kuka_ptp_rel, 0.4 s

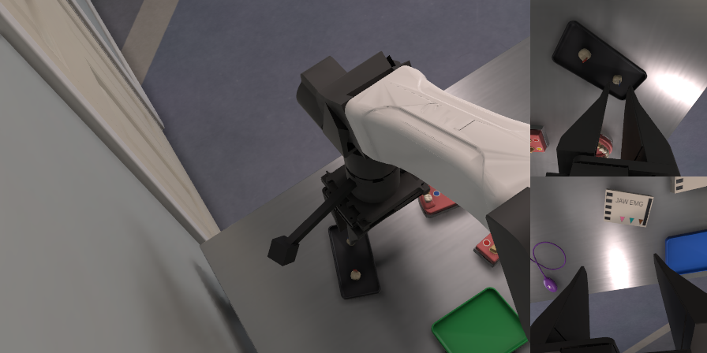R joints 1 25 73 82 90 1, 399 -296 127, 0 0 -100, 1 100 0, 75. L joints -1 24 94 61 91 -89, 433 353 37, 1 1 -100, 100 4 1, 20. Camera 190 446 669, 51 -6 -86, -49 -84 -23

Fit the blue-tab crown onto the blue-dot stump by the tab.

L: PTP_REL {A1 0.21, A2 2.10, A3 -0.72, A4 -0.03, A5 0.00, A6 0.00}
